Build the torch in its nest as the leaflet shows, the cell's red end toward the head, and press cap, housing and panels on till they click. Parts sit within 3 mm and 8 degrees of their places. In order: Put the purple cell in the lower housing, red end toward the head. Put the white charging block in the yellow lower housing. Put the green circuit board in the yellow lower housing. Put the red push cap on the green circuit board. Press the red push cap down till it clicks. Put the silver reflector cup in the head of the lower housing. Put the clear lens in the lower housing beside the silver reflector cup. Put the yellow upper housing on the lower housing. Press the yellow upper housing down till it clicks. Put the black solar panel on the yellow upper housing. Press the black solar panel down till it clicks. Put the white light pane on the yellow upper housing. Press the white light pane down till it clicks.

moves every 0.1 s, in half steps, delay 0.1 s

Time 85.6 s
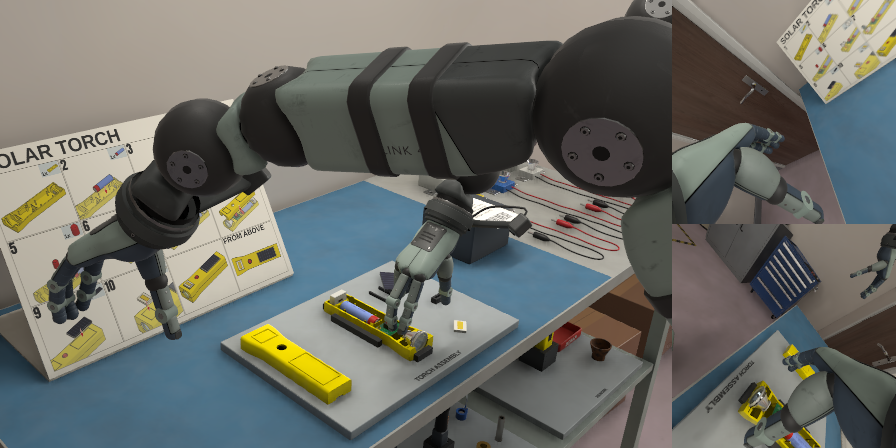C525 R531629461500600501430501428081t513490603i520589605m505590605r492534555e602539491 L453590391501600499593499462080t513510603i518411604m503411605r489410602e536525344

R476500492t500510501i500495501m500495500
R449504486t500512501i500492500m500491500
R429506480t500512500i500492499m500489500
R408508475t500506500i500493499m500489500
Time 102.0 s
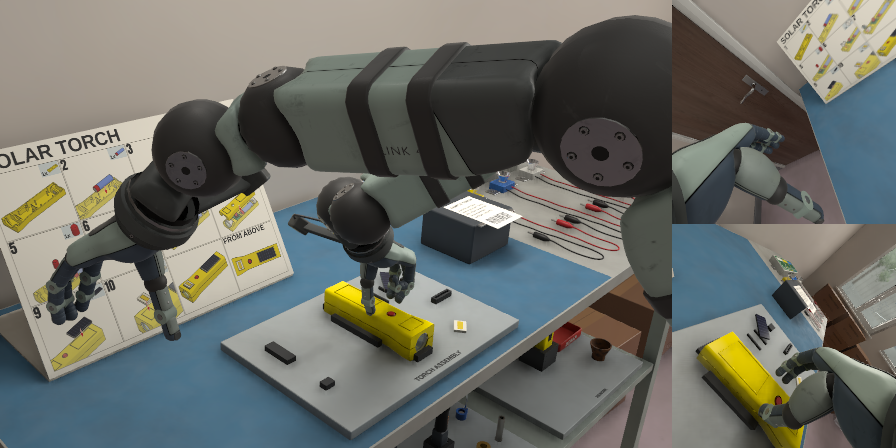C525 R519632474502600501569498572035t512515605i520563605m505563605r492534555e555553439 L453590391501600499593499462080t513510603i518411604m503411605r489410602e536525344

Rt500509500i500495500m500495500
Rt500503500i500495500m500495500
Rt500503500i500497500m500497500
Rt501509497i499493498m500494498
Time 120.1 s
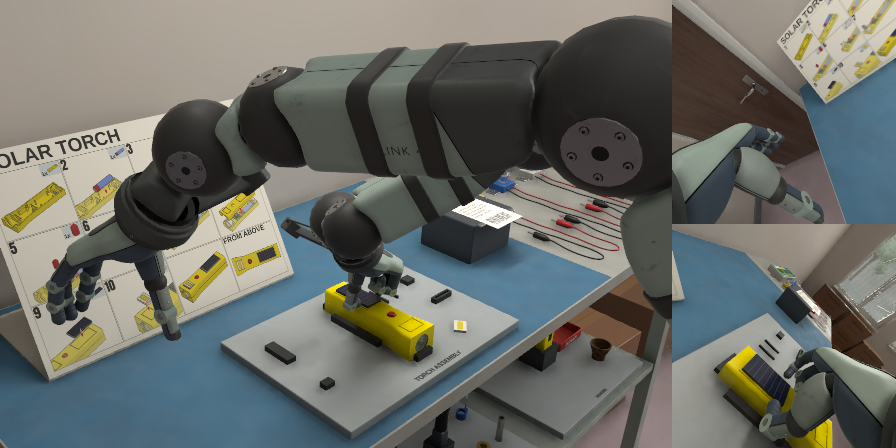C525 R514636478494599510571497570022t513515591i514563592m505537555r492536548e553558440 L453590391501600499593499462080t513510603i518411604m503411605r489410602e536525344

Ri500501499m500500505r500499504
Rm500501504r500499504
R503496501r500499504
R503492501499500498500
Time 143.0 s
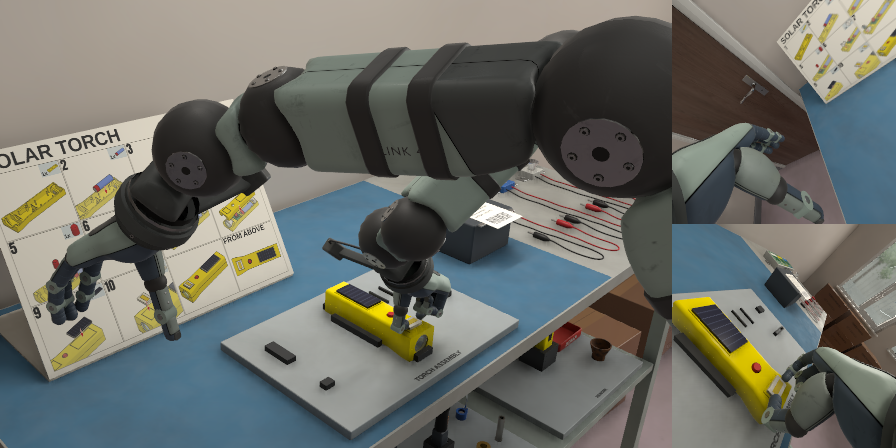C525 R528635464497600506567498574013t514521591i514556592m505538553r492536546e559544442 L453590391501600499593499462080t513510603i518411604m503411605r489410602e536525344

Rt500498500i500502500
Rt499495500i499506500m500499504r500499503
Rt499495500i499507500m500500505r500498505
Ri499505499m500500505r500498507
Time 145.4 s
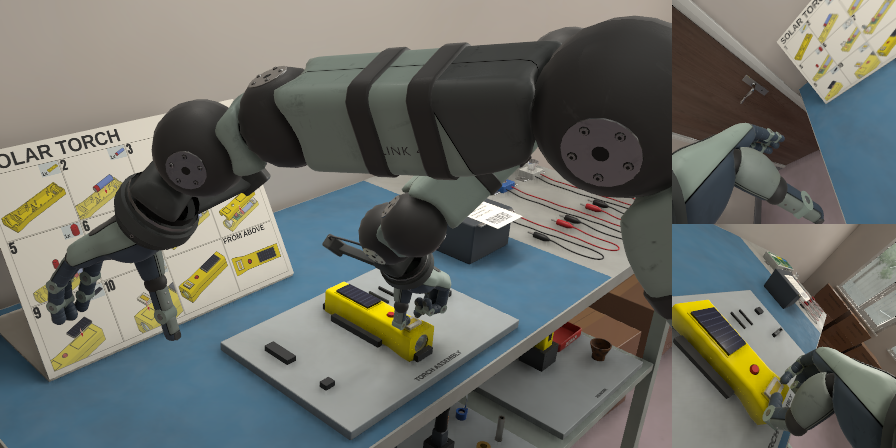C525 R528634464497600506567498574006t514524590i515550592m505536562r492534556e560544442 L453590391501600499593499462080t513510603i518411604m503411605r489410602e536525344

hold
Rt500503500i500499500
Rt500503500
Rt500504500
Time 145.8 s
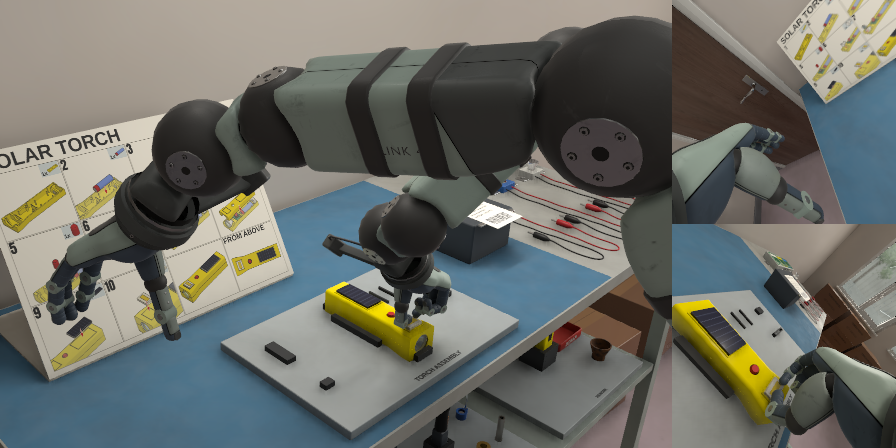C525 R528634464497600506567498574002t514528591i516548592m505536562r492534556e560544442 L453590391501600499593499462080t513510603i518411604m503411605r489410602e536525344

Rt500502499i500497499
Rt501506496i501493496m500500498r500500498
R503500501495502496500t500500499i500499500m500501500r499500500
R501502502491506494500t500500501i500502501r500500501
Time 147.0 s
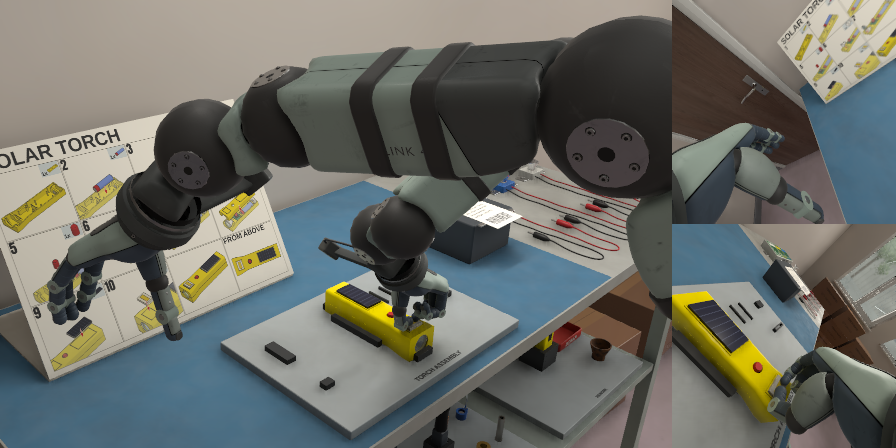C525 R528636464500600502571499570000t515532588i516548589m506537562r491534555e558547442 L453589391500600500593499462080t513510603i518411604m503411605r489410602e535525344

Rt502516492i503486493r500500497
Rt503516492i503485493m500500497
R501532494t503514493i503486494m500500497r500500498
R501530494r500500498
R501526494i503486495m500500497r500500498
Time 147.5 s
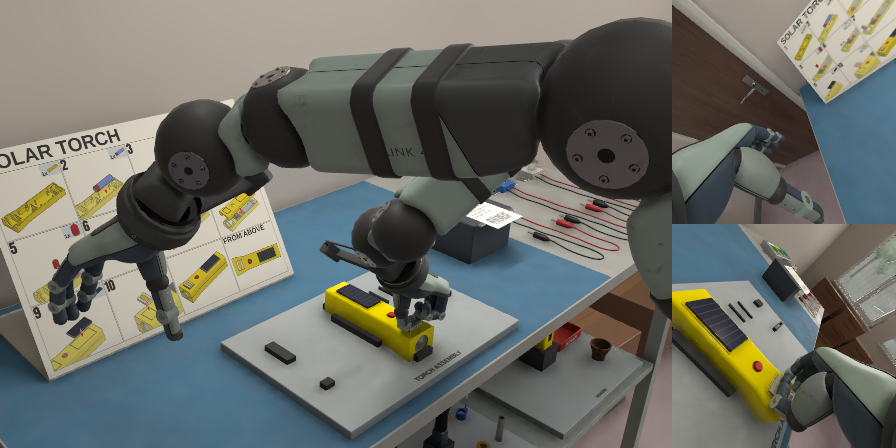C525 R529637464500600502571498570000t515536586i516545586m506537558r492534552e558547442 L453590391500600499593499462080t513510603i518411604m503411605r489410602e535525344

R501520497
R502508499m500500497r500500498
R500498500t502513494i502488495
R498484501t501505499i501496499m500500501r500501500
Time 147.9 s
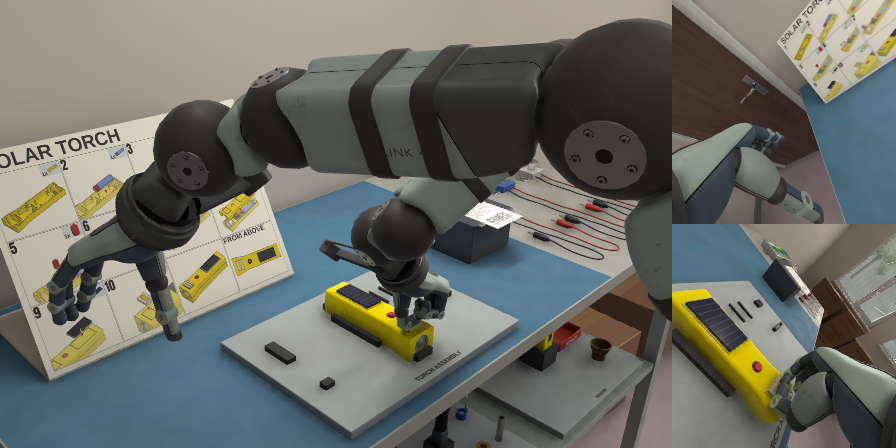C525 R529636464501600501571498571000t515536587i516544588m506537555r492534550e558547442 L453590391501600499593499462080t513510603i518411604m503411605r489410602e535525344

R501470502t499488504i498513503m500498503r500500504
R504466502t497474504i496525504m500500505r500499505
R504472499t497474504i496525503m500500505r500500505
R504484499t499482501m499501505r500500503
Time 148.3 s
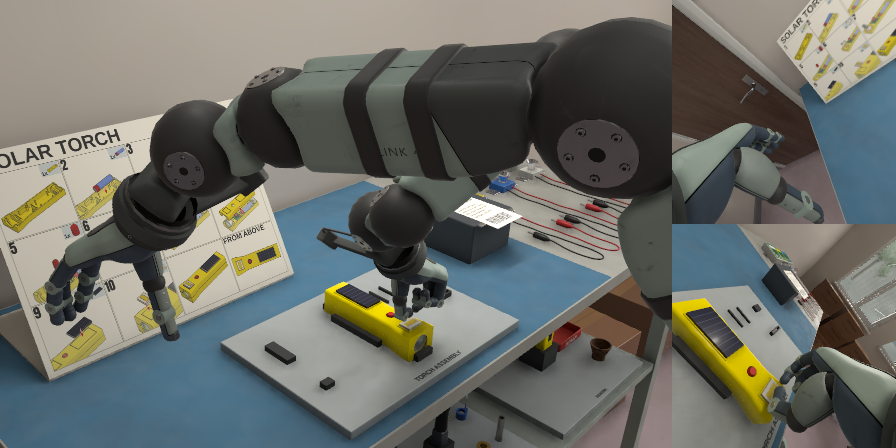C525 R528631464501600500570499571015t513521593i514560593m506536558r492533553e560543441 L453590391501600499593499462080t513510603i518411604m503411605r489410602e536525344

Rt500492499
hold
Rm500500501
hold
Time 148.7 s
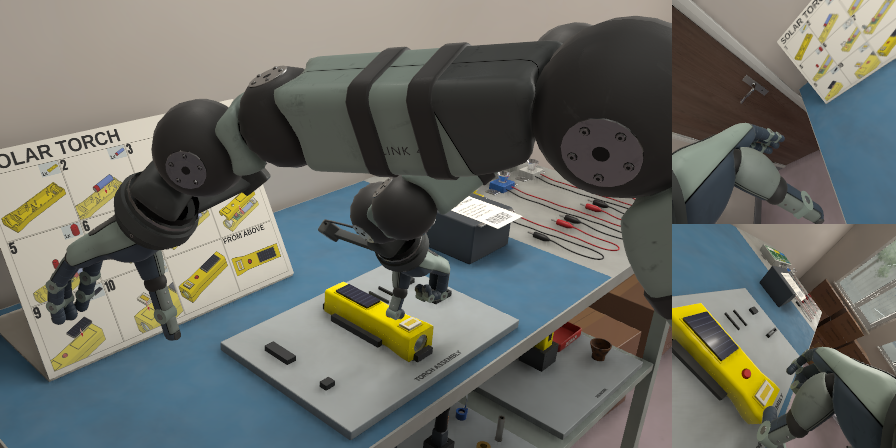C525 R528630464501600500570499571033t513508592i513571593m505537562r492534555e560542441 L453590391501600499593499462080t513510603i518411604m503411605r489410602e536525344

hold
hold
R506496501500496500500t500498502i500502502
R508490502500492500500t500495506i500505506
R516478502500484500500t500492510i500508510
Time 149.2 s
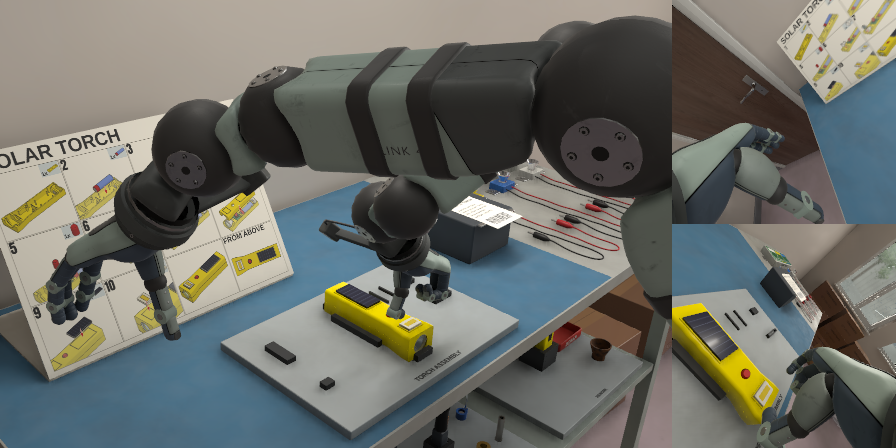C525 R529629464501600500569499572035t513507593i512572594m505536563r492534556e561542441 L453590391501600499593499462080t513510603i518411604m503411605r489410602e536525344

R524470503500476500500t501490510i500510510
R532462505500470500500t501490507i500510506
R534458504500468500500t501490502i501508501
R534456504498466501500t499493499
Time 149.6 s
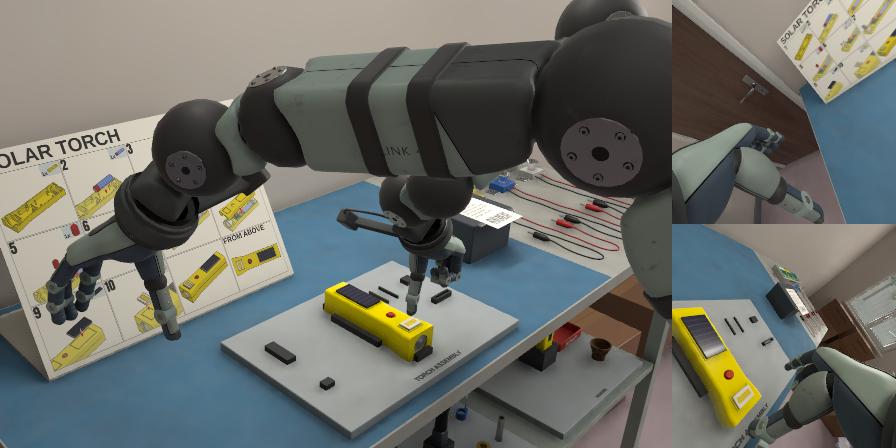C525 R534622465502600501554499584054t514495604i512586605m505536563r492534556e567534443 L453590391501600499593499462080t513510603i518411604m503411605r489410602e536525344

R532456505498464501500t499496499
R533456507500464500500i500503499
R535456505500466500500
R535456505500466500500
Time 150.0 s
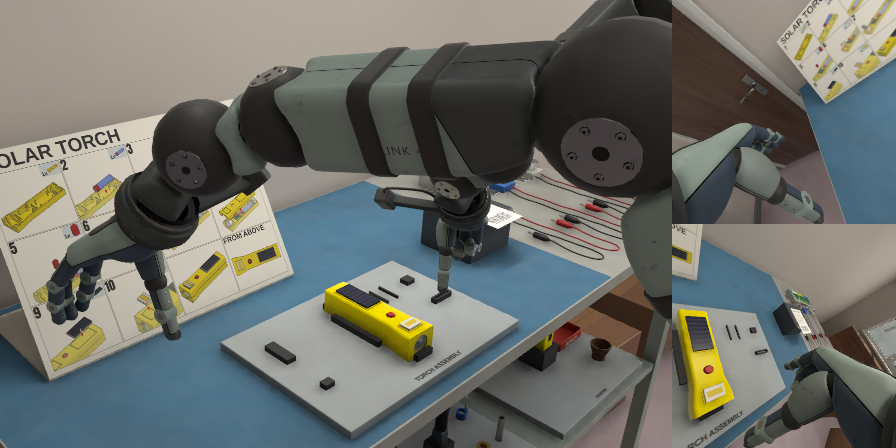C525 R542612466501600500528499596060t513489603i513587604m505536563r492534556e583521445 L453590391501600499593499462080t513510603i518411604m503411605r489410602e536525344

R532456505500466500500
R529460504500468500500
R527466504500474500500
R519476504500482500500e534488515
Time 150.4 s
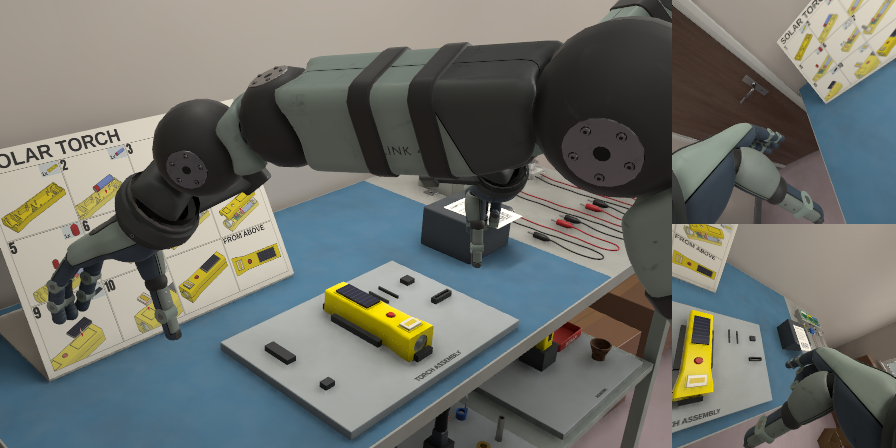C525 R548604467501600501505499600061t513489603i513589604m505536563r492534556e596514447 L453590391501600499593499462080t513510603i518411604m503411605r489410602e535525344

R513486501500488500500e518496519
R506494501
hold
hold
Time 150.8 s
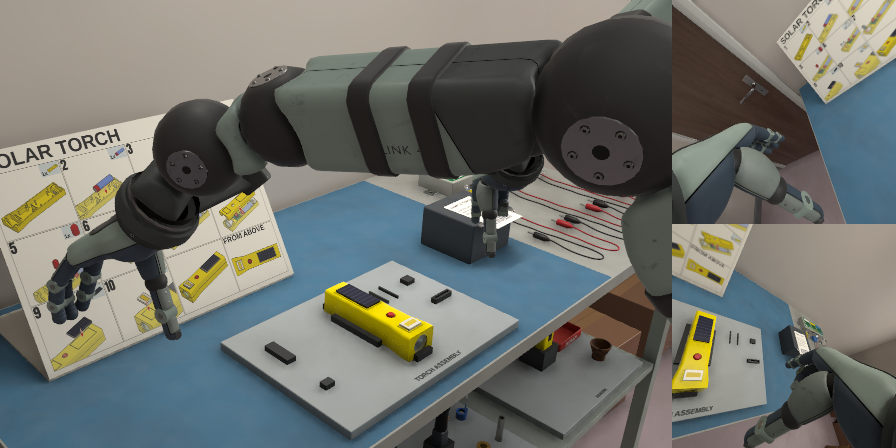C525 R549602468501600501499499600061t513489603i513589604m505536563r492534556e599513450 L453590391501600499593499462080t513510603i518411604m503411605r489410602e535525344

hold
hold
hold
hold
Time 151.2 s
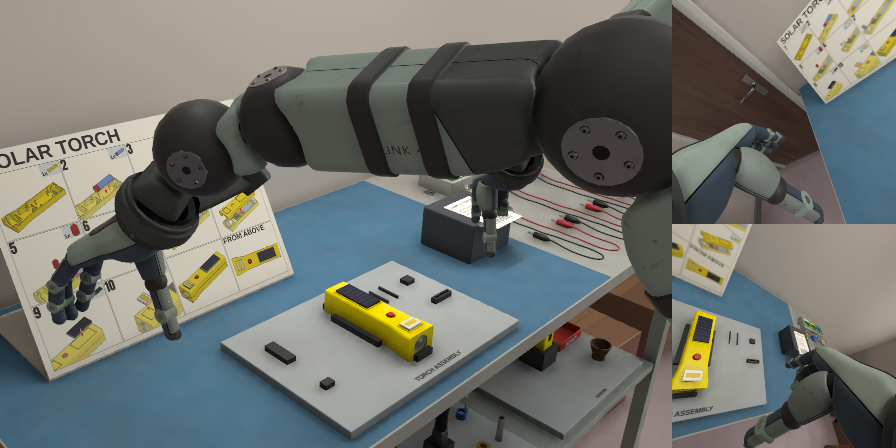C525 R549602468501600501499499600061t513489603i513589604m505536563r492534556e599513450 L453590391501600499593499462080t513510603i518411604m503411605r489410602e535525344

hold
hold
hold
hold
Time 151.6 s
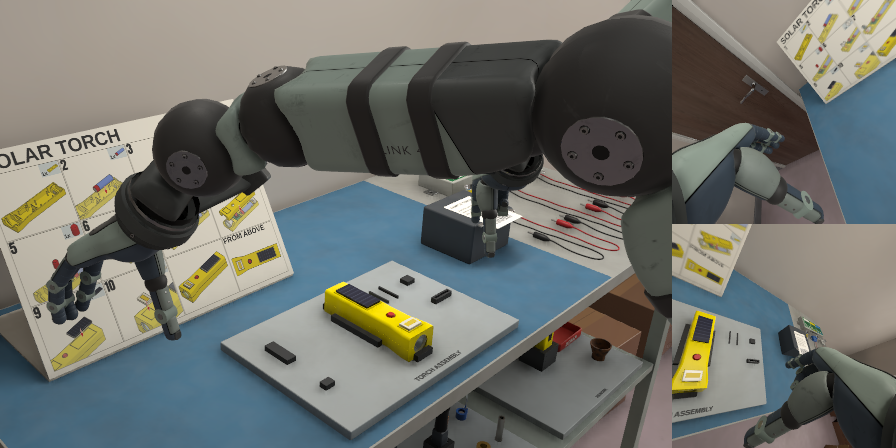C525 R549602468501600501499499600061t513489603i513589604m505536563r492534556e599513450 L453590391501600499593499462080t513510603i518411604m503411605r489410602e535525344

done
